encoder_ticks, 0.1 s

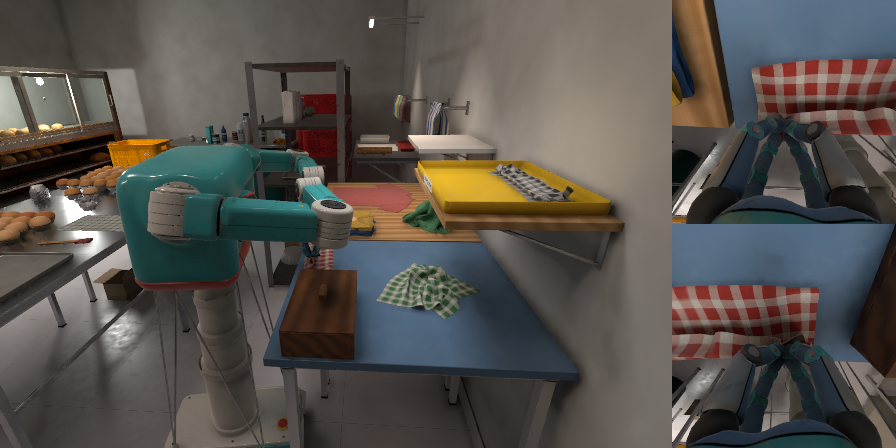R joints 83 12 -75 102 -100 91 65, 309 50 69, 0 -1 -100, -77 -64 1, 4, tips 0 -8 123, 6 0 122, 0 9 123, -8 0 123. L joints 59 61 -61 134 -101 92 32, 324 221 64, -1 0 -100, 63 -77 -1, 2, tips 0 7 124, 8 0 124, 0 -9 123, -8 0 124. Torso joints 405. Base. Camera 317 -936 567, 7 92 -38, 100 -8 -2
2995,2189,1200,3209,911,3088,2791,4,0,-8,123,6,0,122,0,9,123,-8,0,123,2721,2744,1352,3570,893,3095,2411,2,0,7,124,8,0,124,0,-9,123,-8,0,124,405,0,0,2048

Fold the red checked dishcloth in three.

2984,2192,1191,3186,901,3075,2763,0,0,22,98,-30,0,85,0,-29,85,32,0,82,2717,2731,1342,3544,874,3090,2391,0,0,-24,97,-33,0,82,0,31,83,32,0,83,405,0,0,2048
